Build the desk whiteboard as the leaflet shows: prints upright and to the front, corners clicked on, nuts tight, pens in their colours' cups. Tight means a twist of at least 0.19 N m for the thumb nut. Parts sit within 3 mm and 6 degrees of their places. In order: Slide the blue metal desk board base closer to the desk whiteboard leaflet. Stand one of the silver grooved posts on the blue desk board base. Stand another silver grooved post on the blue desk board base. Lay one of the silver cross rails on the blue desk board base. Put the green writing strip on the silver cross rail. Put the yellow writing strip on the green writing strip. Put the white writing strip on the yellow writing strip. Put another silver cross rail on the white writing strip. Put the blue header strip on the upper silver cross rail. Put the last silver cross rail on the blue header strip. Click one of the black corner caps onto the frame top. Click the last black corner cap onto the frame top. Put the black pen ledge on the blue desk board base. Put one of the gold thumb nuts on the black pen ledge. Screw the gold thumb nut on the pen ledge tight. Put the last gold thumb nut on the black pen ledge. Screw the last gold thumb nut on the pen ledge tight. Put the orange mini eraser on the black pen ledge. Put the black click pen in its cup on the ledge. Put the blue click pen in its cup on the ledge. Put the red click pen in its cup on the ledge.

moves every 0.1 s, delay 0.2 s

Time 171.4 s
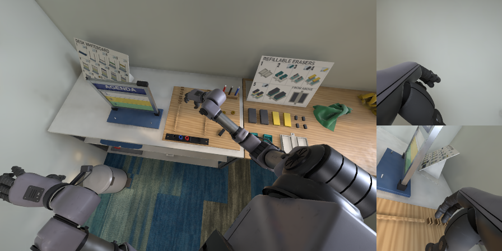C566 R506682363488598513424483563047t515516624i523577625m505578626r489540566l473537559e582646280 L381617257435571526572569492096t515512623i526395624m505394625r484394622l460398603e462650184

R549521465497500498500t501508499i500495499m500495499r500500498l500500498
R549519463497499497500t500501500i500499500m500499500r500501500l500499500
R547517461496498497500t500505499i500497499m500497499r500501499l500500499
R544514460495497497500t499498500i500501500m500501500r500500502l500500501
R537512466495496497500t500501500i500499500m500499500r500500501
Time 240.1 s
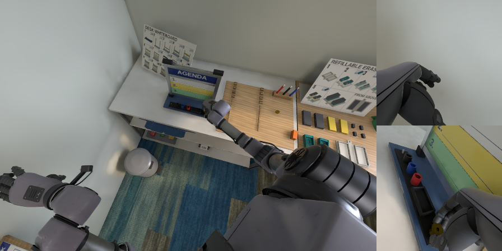C566 R529707366499600499482501598017t514530624i522563625m505562624r489540561l473538555e576649274 L381617257434571526572569492096t515512623i526395624m505394625r484394622l460398603e462650184

R500500502501562499500t504519494l500501498
R501500501500560498500t503518494i499490497m500494498r500501498l500501498
R501499501500561498500i499492497m500495498r500501499
R501499501500561499500t503517495r500501499l500501499
R501499500500547499500t504518495r500501499l500501499
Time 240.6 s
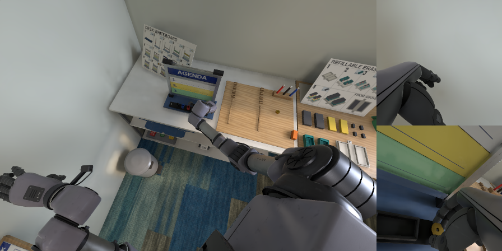C566 R529707366499600500573501569018t514530624i522563625m505562624r488541557l473539552e554648279 L381617257434571526571569492096t515512623i526395624m505394625r484394622l460398603e462650184

R501499500499528499500t505517495m500494498r500501499
R501499499499514499500t503508498i500497499m500497499
Rt501500500i500501500m500499500r500499501l500499501
R501500499499486500500t500499500m500500499r500499501
R500500500499463500500i500501500m500501500
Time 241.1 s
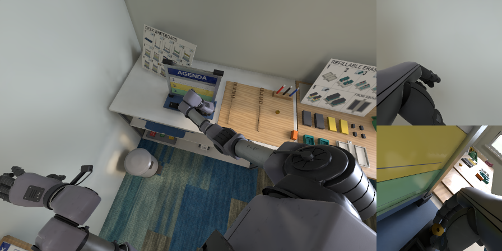C566 R529707366500600500600500505018t513530624i522563625m505563625r488543556l472540551e539640293 L381617257434571526571569492096t515512623i526395624m505394625r484394622l460398603e462650184

R500501500500449500500t501500500i500501500m500501500
R500500500501444500500t502501500m500502501r500499505l500499504
R500500500501445500500t502504499m500500501r500498509l500498508
R501500500500445500500t503518496i499493499m500494498r500499506l500499505
R501499500500457500500t503530489i499487496m500487494r500500501l500501500
